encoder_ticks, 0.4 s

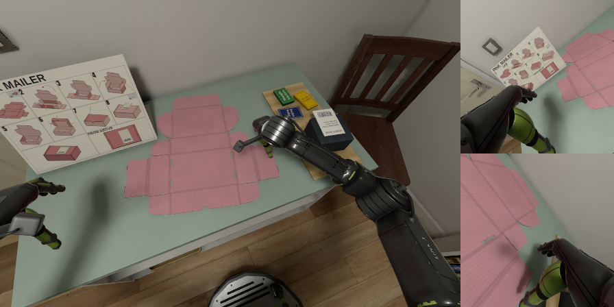R joints 62 30 -55 83 30 -87 37, 614 -224 861, -6 -23 -97, 100 -6 -4, 96, tips 15 -12 123, 21 106 124, 4 106 125, -13 107 122, -28 104 102. L joints 65 56 -31 107 62 -100 32, 505 322 1039, 0 0 -100, -100 0 0, 96, tips 15 12 123, 21 -106 124, 4 -106 125, -13 -107 122, -28 -104 102. Torso joints 356. Base. Camera 287 24 1471, 46 -17 -87, -35 -94 0
2752,2393,1424,2998,2395,1054,2466,96,15,-12,123,21,106,124,4,106,125,-13,107,122,-28,104,102,2788,2681,1692,3264,2748,916,2410,96,15,12,123,21,-106,124,4,-106,125,-13,-107,122,-28,-104,102,356,0,0,2048

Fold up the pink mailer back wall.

2768,2394,1439,2978,2477,1054,2577,96,15,-12,123,21,106,124,4,106,125,-13,107,122,-28,104,102,2788,2681,1692,3263,2748,915,2410,96,15,12,123,21,-106,124,4,-106,125,-13,-107,122,-28,-104,102,356,0,0,2048
